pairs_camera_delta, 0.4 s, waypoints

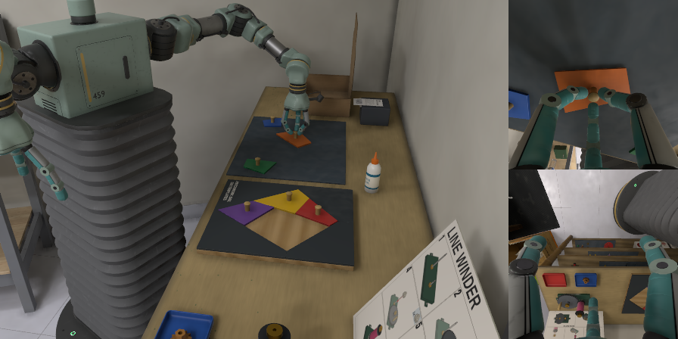R -426 37 823, 1 88 48, 64 -38 67, 142, tips 0 -82 147, 71 41 147, -71 41 147. L 154 -145 1673, 1 88 48, 72 33 -61, 19, tips 0 17 147, 16 -9 147, -16 -9 147. Base. Camera 722, -1 -88 -48

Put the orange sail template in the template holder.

R: position x=+0 y=+0 z=+0 rotation rx=+0.0 ry=+0.0 rz=-0.1 | L: position x=+0 y=+11 z=+6 grip=+6 thumb thumb_x=+0 thumb_y=-34 thumb_z=-23 index index_x=-39 index_y=+23 index_z=-36 middle middle_x=+40 middle_y=+23 middle_z=-36 | base forward=+0 left=+0 turn_left=+0.0
